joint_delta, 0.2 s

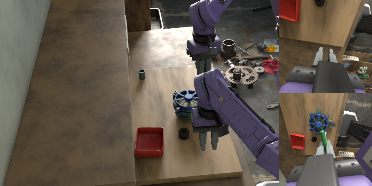R joints 162 8 44 100 7 -87 142, 407 -30 215, -1 0 -100, -94 -35 0, 11. L joints 112 59 87 120 -31 -121 16, 415 201 131, 0 0 -100, -100 -6 0, 21. Torso joints 607. Base. Camera 538 1027 982, 6 -78 -62, -100 -2 -7

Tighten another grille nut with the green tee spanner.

R502500500502500501501489 B500500500
